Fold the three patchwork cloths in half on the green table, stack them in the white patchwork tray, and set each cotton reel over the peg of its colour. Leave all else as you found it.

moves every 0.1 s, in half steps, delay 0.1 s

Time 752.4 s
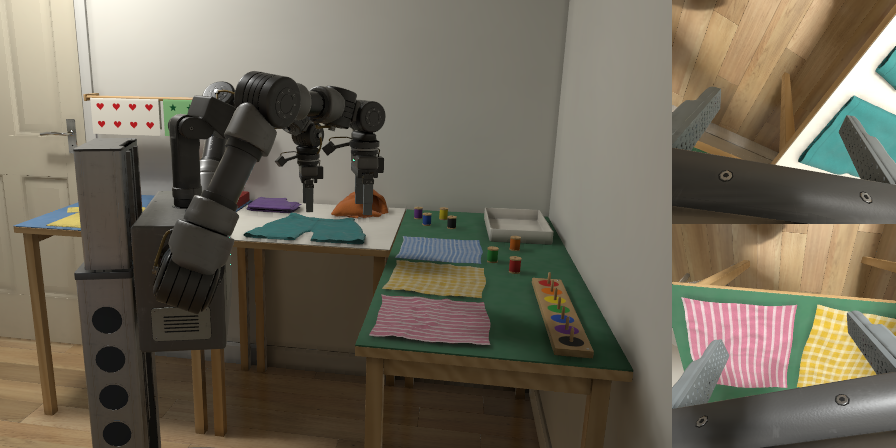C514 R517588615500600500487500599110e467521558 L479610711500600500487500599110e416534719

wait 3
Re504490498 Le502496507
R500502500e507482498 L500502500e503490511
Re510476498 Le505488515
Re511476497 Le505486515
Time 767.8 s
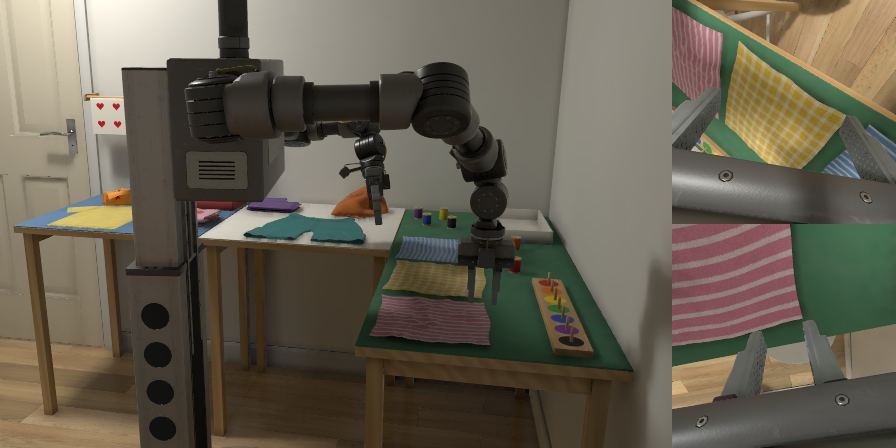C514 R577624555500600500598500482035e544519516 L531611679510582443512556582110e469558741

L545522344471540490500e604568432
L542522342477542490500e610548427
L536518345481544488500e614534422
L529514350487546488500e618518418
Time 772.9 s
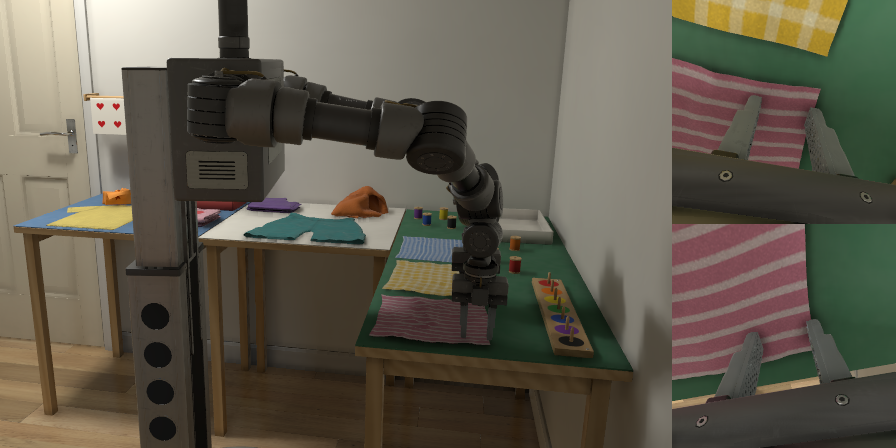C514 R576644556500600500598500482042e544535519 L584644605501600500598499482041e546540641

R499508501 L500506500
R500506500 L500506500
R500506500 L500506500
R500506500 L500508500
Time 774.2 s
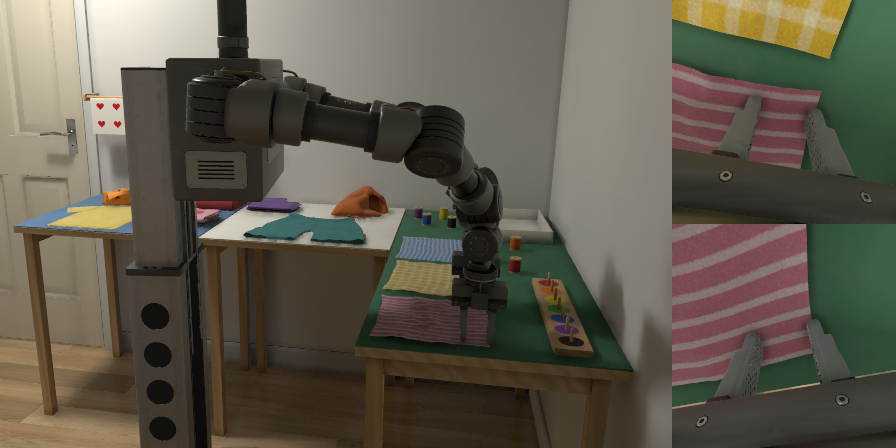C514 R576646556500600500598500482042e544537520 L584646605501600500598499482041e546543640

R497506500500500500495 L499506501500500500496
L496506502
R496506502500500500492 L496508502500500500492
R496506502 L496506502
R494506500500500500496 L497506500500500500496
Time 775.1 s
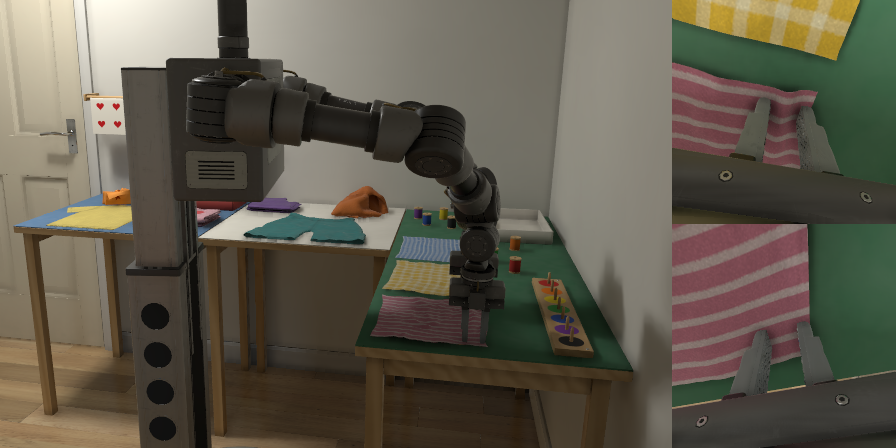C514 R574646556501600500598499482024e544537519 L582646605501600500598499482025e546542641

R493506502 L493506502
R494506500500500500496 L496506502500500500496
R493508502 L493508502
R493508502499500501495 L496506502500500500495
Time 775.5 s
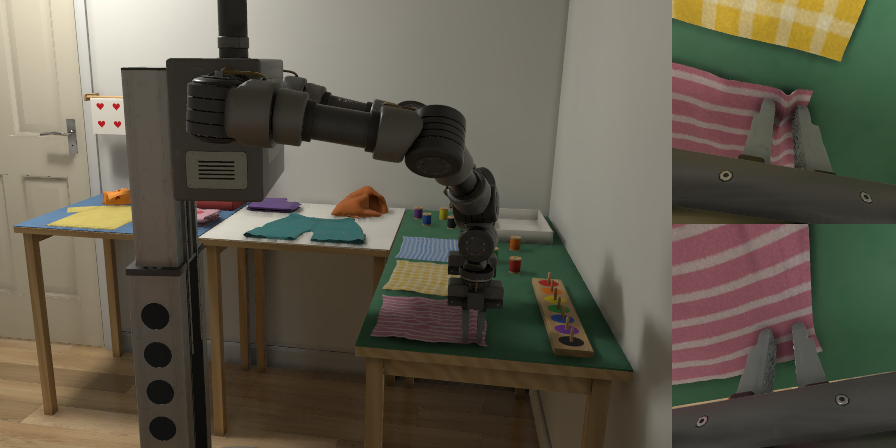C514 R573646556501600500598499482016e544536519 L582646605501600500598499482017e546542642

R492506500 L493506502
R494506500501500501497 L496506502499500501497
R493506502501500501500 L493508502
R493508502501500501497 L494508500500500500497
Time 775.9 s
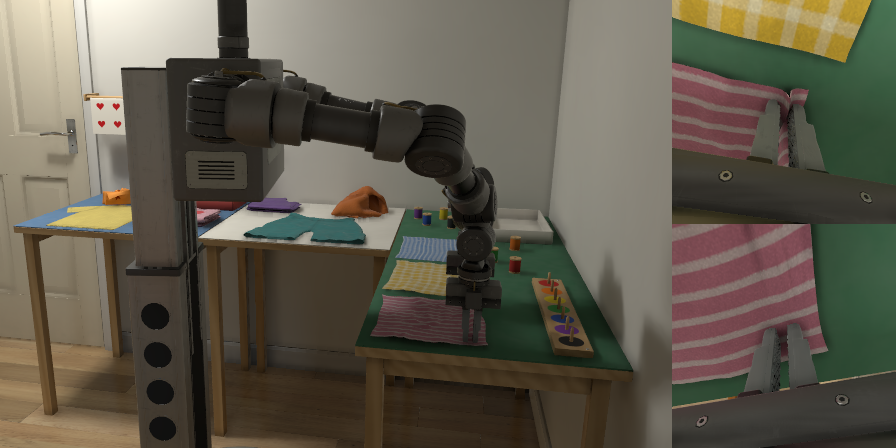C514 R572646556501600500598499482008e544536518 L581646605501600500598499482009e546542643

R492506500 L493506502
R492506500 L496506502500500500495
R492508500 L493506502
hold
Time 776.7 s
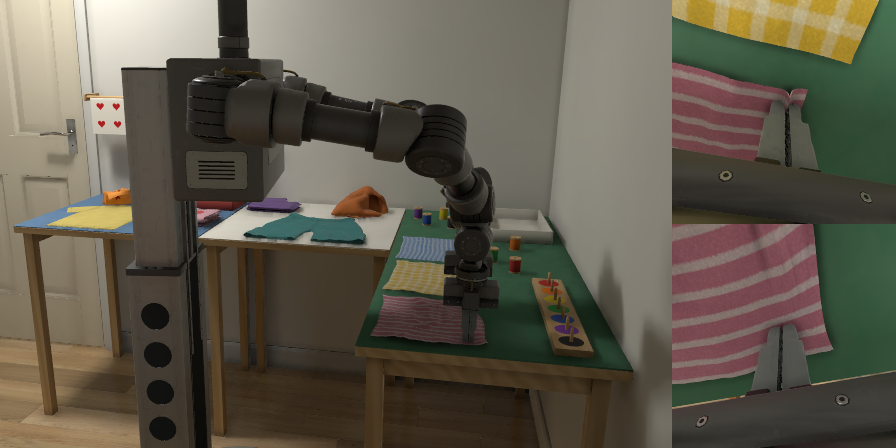C514 R571646556501600500598499482001e544536518 L580646605501600500598499482002e547542645

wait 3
R494498500
R496490499499500504527
R499486499
R503488497499500501540
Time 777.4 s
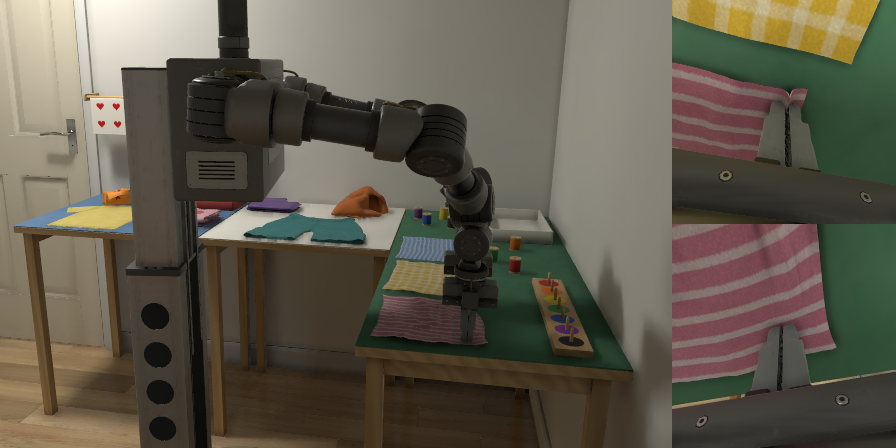C514 R571645556499600500598501482006e544535518 L580646605501600500598499482002e547542645

R501494499500500500540
R501498499500500500528
hold
hold
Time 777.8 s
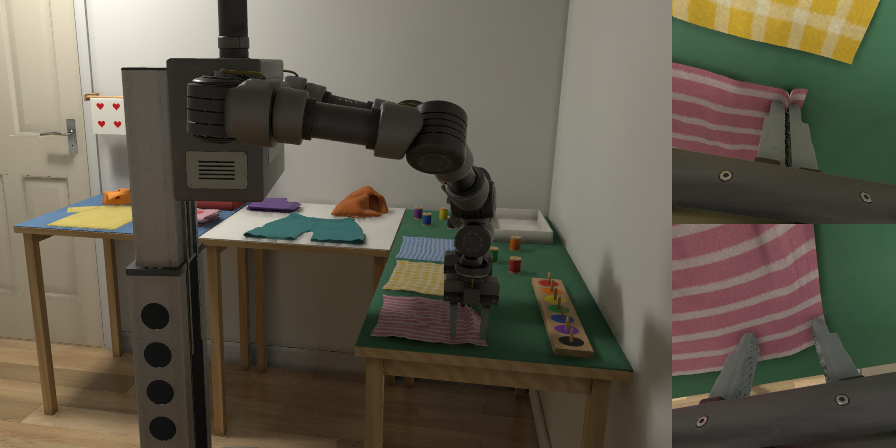C514 R571644556499600500598501482056e544535517 L580646605501600500598499482002e547542645

R500500500
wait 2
R500502500
R500506500
R500510500
hold
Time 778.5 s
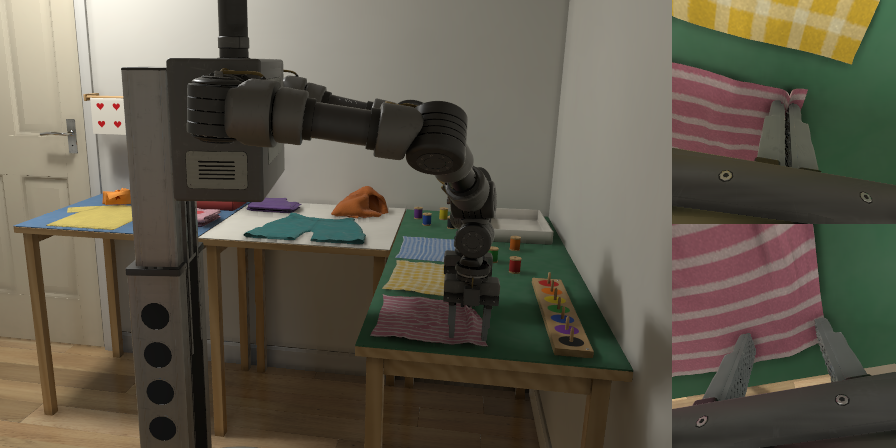C514 R571645556499600500598501482056e544535518 L580646606501600500598499482002e547542645

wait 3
R500502500
R500504500
R500508500
R501508501
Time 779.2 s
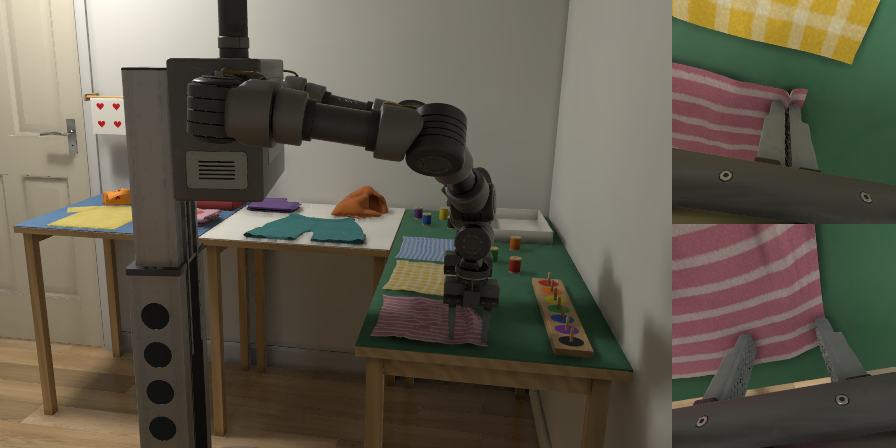C514 R571645556499600500598501482056e544536518 L580646606501600500598499482002e547542645

R501508501
hold
hold
R500506500
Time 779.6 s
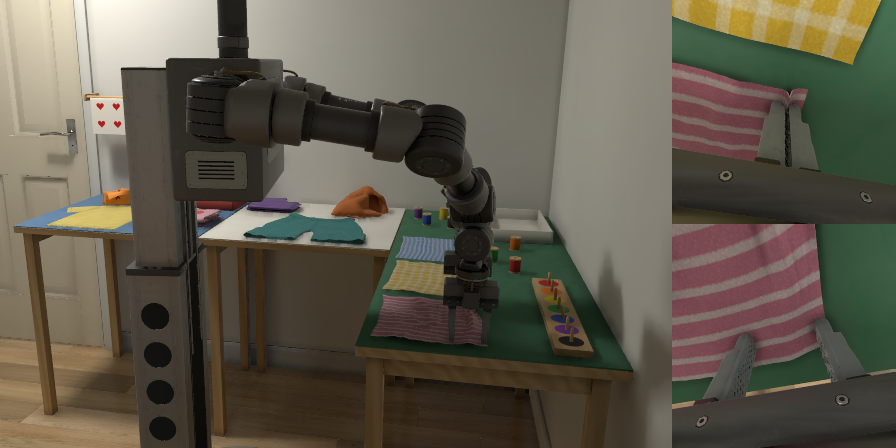C514 R571646556500600500598500482056e544536518 L579646606501600500598499482002e547542645

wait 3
R500506500500500500495
hold
hold
R499506501
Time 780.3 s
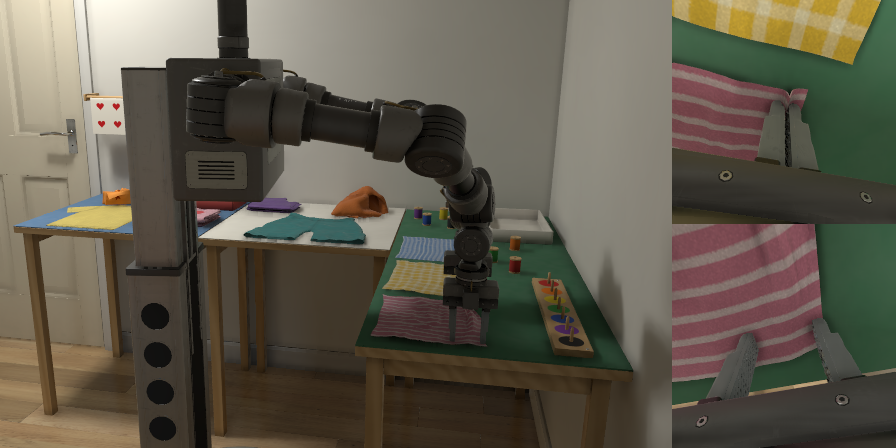C514 R571646556500600500598500482051e544536518 L579646606501600500598499482002e547542645

R499506501500500503495
hold
R497508500501500501495
hold
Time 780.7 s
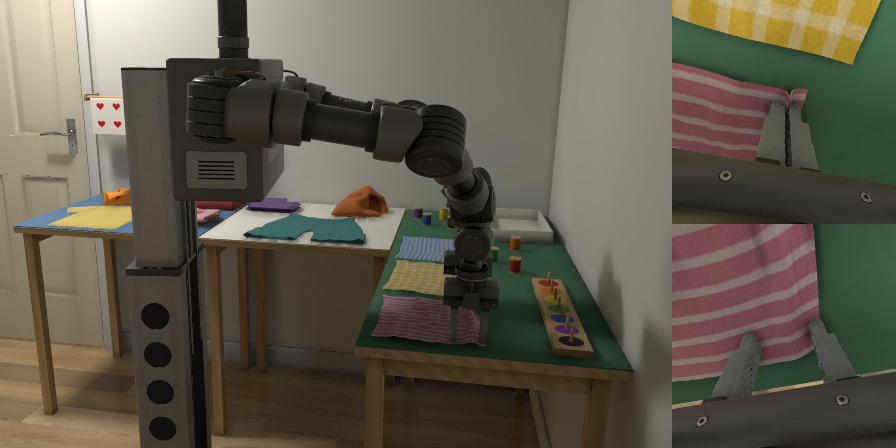C514 R571646556500600500598500482043e544536518 L579646606501600500598499482002e547542645

R494506500501500501495
R494506500
R494506500499498501495
hold
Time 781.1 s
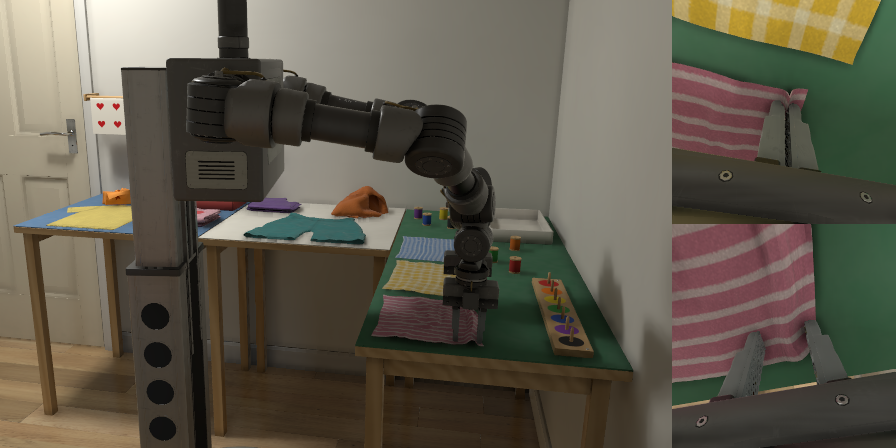C514 R571646556500600500598500482034e544536518 L579646606501600500598499482002e547542645

R494506500499500501495
hold
R494506500500500503495
hold
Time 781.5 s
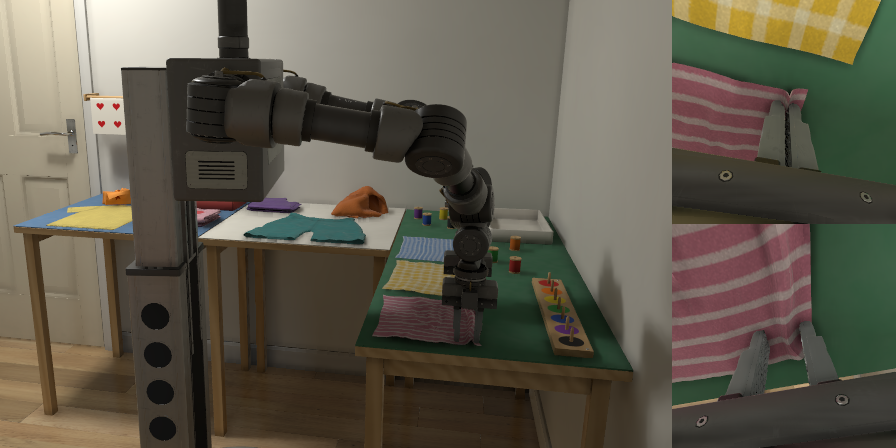C514 R570646556500600500598500482025e544536518 L579646606501600500598499482002e547542645

R494508500501500501495
hold
R494506500500500503495
R494506500
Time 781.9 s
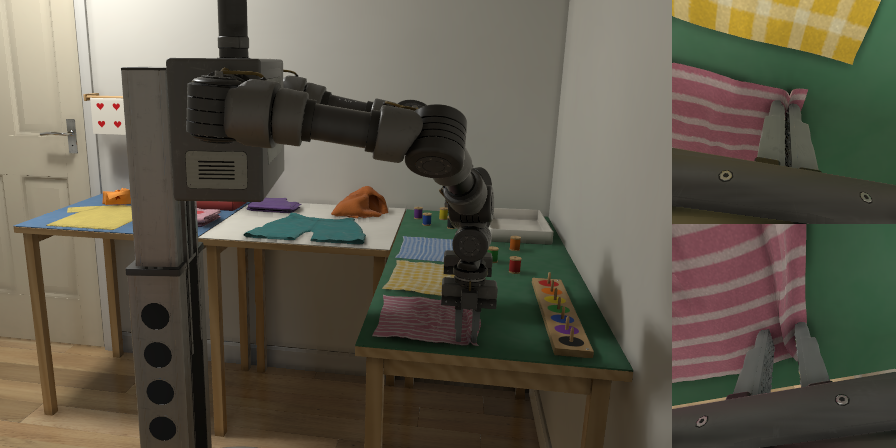C514 R570646556500600500598500482017e544536517 L579646606501600500598499482002e547542645

R494508500499498501495
hold
R492506500501500501496
R492506500500500503500
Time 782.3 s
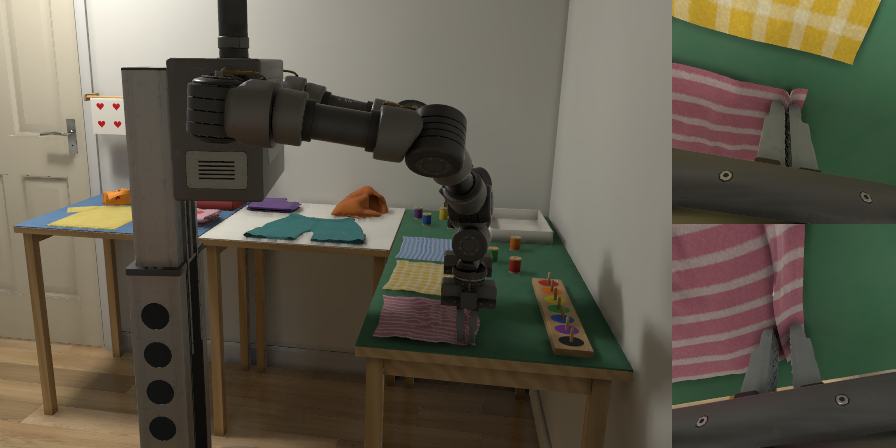C514 R570646556500600500598500483010e544536518 L579646606501600500598499482002e547542645

R493506499500500503497
hold
R494508500
hold
R492506500
hold
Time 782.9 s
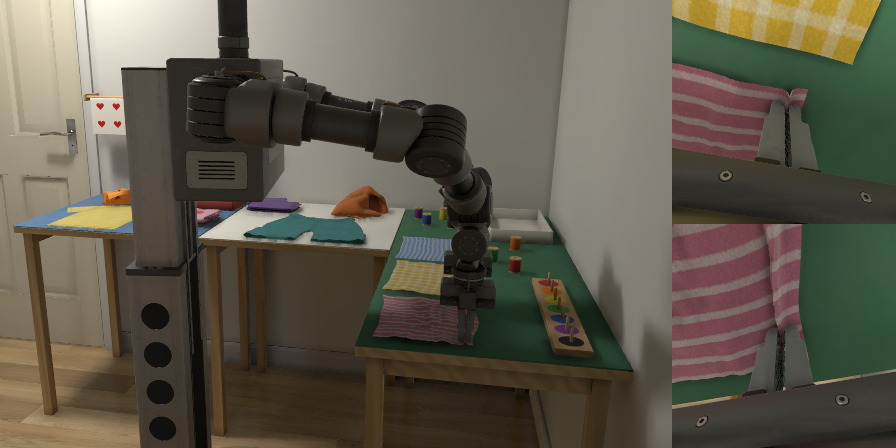C514 R570646556500600500598500482004e544536517 L579646606501600500598499482002e547542645

R494508500
hold
hold
R496506499
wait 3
R496508499
hold
hold
R496506499
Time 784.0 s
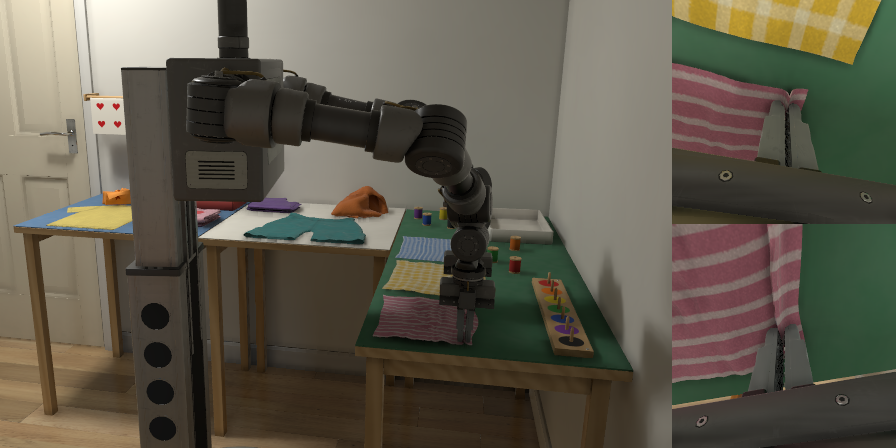C514 R569646556500600500598500482004e544536517 L579646606501600500598499482002e547542645

hold
hold
R496508499
hold
hold
R496506499
hold
hold
R496508499
hold
hold
R496506499
hold
hold
R496508499
hold
hold
R496506499
hold
hold
R496508499
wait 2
R496506499
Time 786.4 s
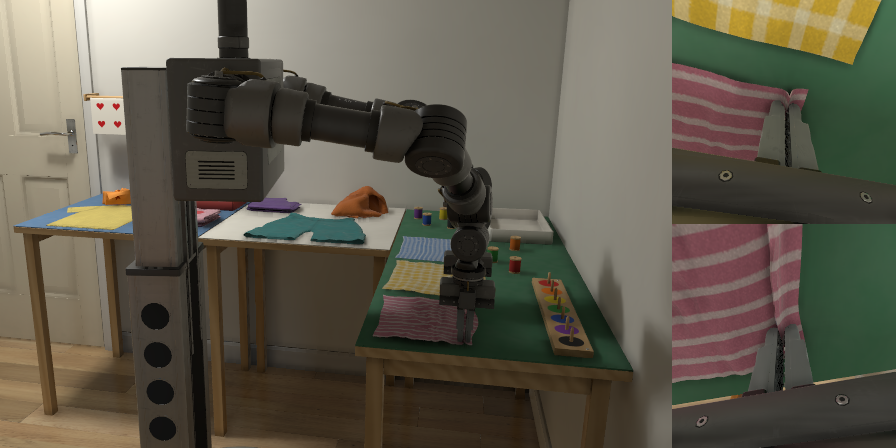C514 R569646556500600500598500482004e544536517 L579646606501600500598499482002e547542645

hold
hold
R496508499
hold
hold
R496506499
hold
hold
R496508499
hold
hold
R496506499
hold
hold
R496508499
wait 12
R500500500500500500500
hold
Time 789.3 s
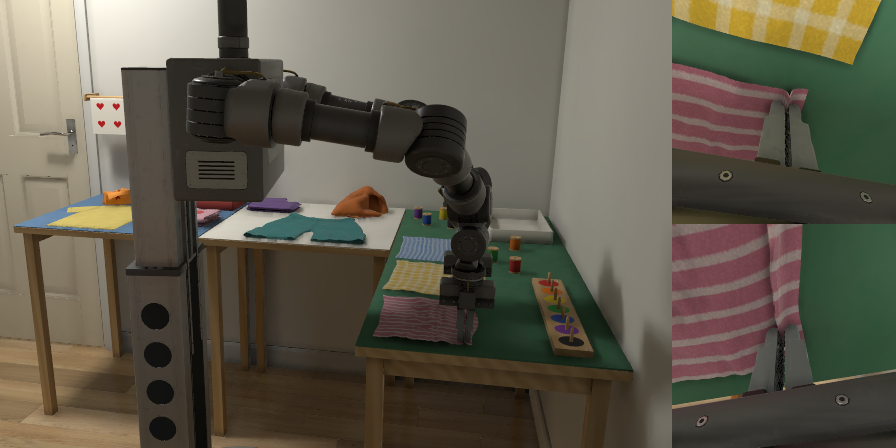C514 R569646556500600500598500482003e544536517 L579646606501600500598499482002e547542645

R501502501500500500495
R500502500
R500500500500500500508
hold
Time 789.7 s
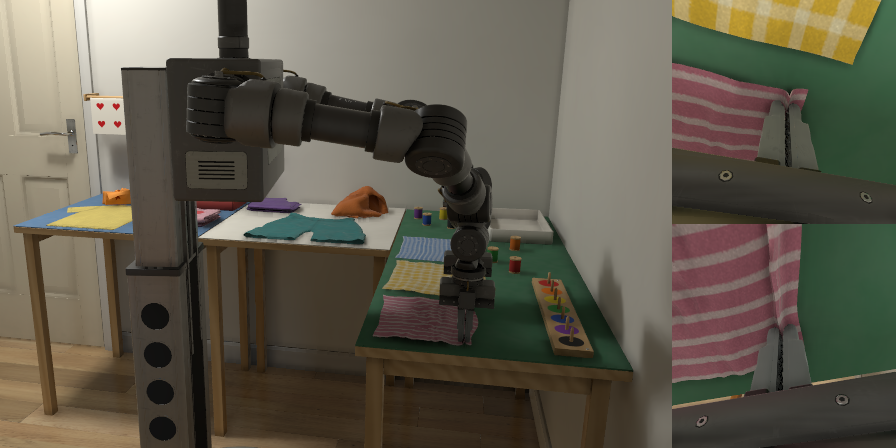C514 R569646556500600500598500482002e544536517 L579646606501600500598499482002e547542645

hold
hold
R501502499500500500495
R503502500500500500495
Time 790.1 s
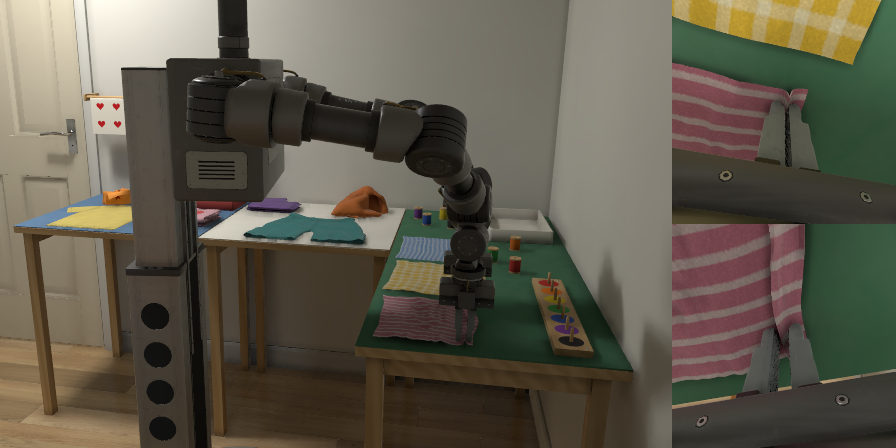C514 R569646556500600500598500482011e544536517 L579646606501600500598499482002e547542645

R500502500500500500495
R500502500500500500495
hold
hold
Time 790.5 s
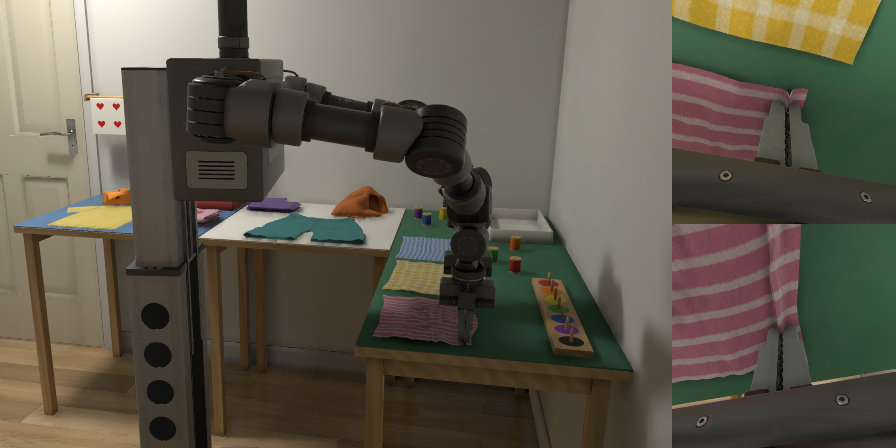C514 R569646556500600500598500482002e544536517 L579646606501600500598499482002e547542645

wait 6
R494496500499500501500 L496496502
R489490501 L492484500
R483480504 L485470502
R480472504 L480464504
R476468506 L475462504
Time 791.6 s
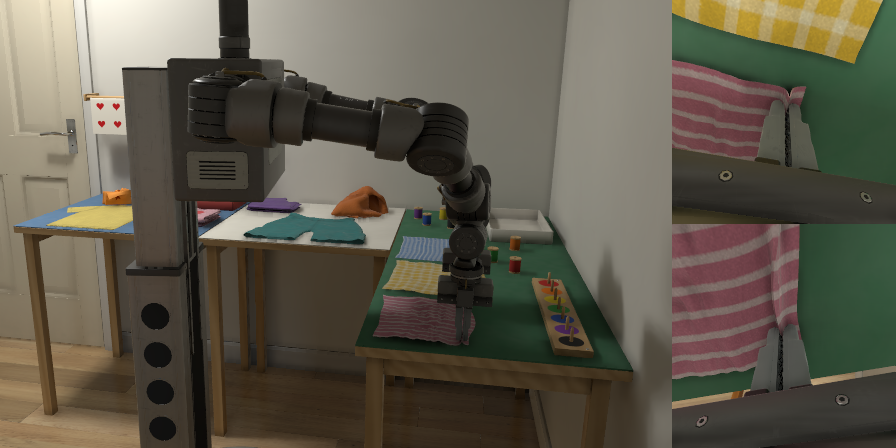C514 R568644556500600499598500482002e544535516 L578644606501600500598499482002e547540647

R475470504500500497500 L472466504499500499500
R475472504498500496500 L472468504498500496500
R472474504498500496500 L469472505
R471476506500500494500 L466474505500500494500
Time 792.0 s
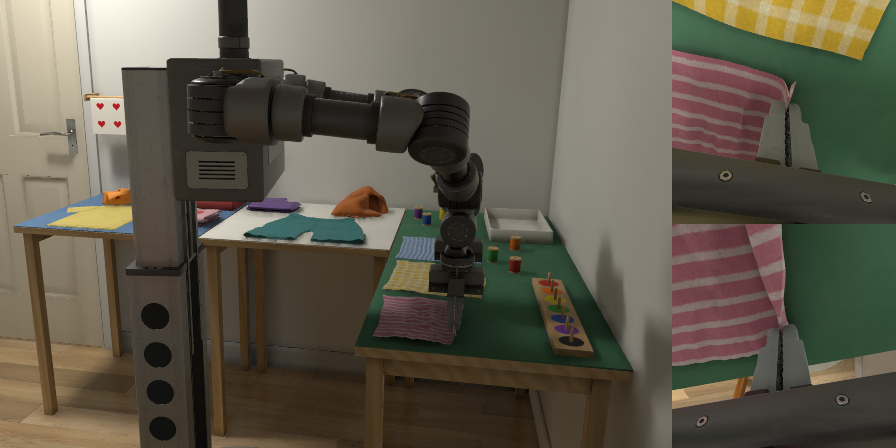C514 R562638557502600499598498482002e544529514 L572636607503600499598497482002e548534654

R469480505500500494500 L465476506500500494500
R466484505498500493500 L462482506498500493500
R465488506498500493500 L461486508498500493500
R465492509500500492500 L461492508498500493500
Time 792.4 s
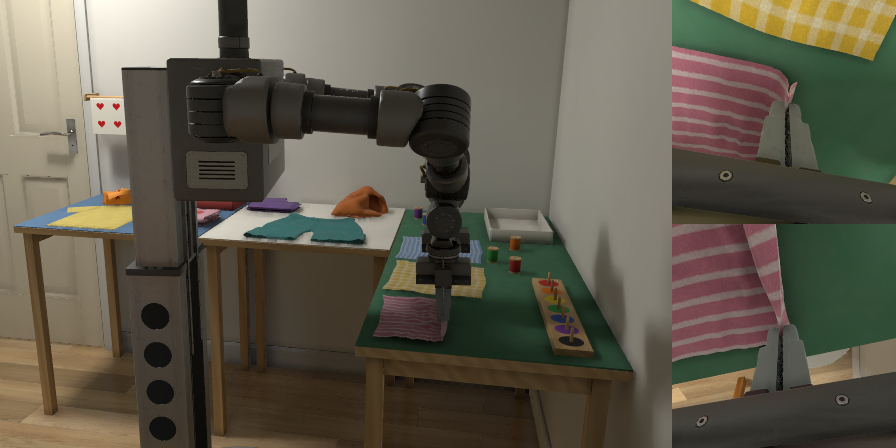C514 R556634558506600498598494482002e544527512 L566632608507600499598493482002e548531660

R464496508500500492500 L458496508500500492500e499492513
R462502506498500490500 L459502507500500492500
R463506505498500490500 L459504507500500492500
R465510506498500490500 L459510507500500492500
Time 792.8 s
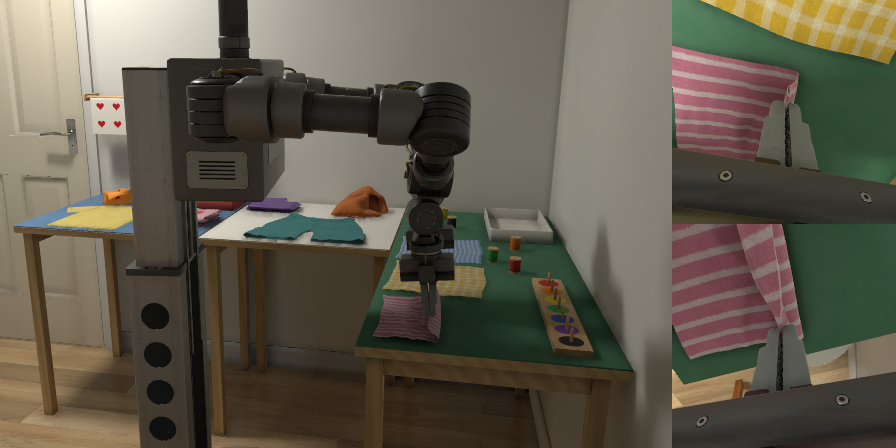C514 R549634560512599498598488482002e544527514 L558631609512599498598487482002e548530663

R466512508497500492500 L461514508498500490500
R465516506497500492500 L462518506498500490500
R468518506500500492500 L465520506497500492500
R469520505500500492500 L463524505498500493500
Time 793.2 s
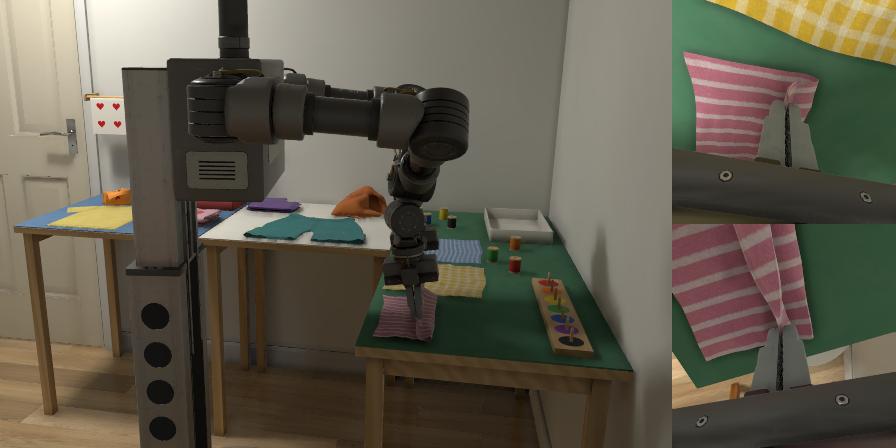C514 R543636561518598496597482483002e544531518 L551634611518598497597481483002e547534664

R472522504500500492500 L466526505498500493500
R472524504498500493500 L469530505500500492500
R473524506498500493500 L472530504
R478520504e495536512 L478526504500500494500
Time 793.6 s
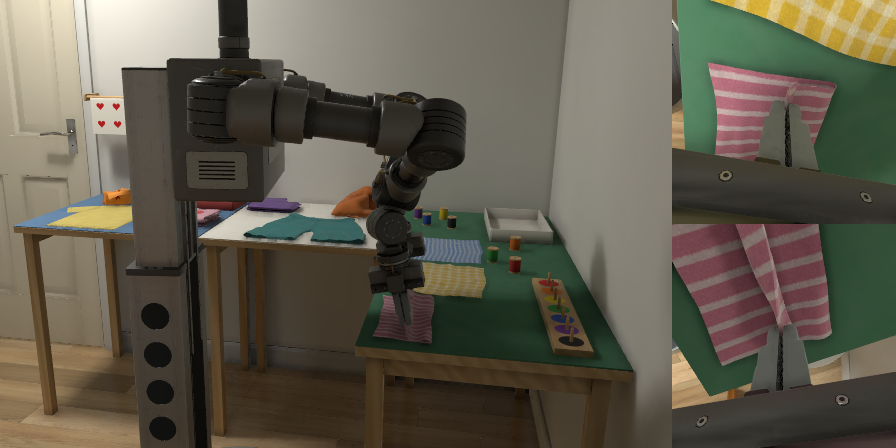C514 R538640562522597496596477483002e544536523 L545639612523597496596476483002e547540664

R486516501498500496500e496536499 L483518504
L492510500
hold
R499500501
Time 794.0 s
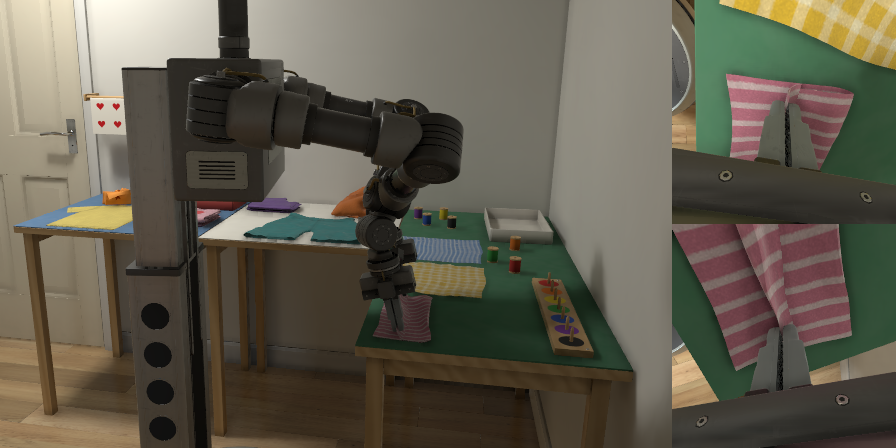C514 R535643563525597495595475483002e543540523 L542642612525597496595475483002e546543663

R499500501
hold
hold
R497500500500500500510 L496500502500500500510
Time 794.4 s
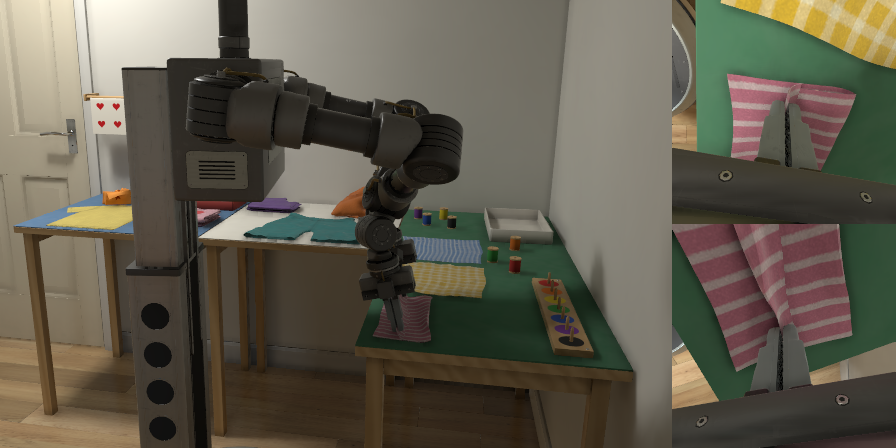C514 R535643563525597495595475483002e543540523 L542642612525597496595475483002e546542663

R493500502500500500520 L493500502500500500520
R487500502 L486502504
R483498504501498499527 L483502504500500500526
R482498502 L482502502
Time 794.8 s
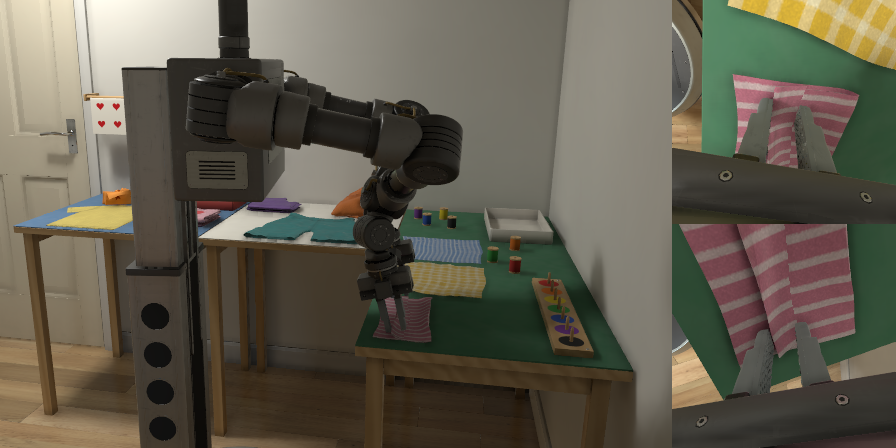C514 R533643563525597495595475483035e543541524 L540643613525597495595475483035e546543663

R482500502501500499514 L483500504500500497514
R482500502 L483500504
R483500504500500500507 L482500502500500500507
R486498504 L485502502e502496491
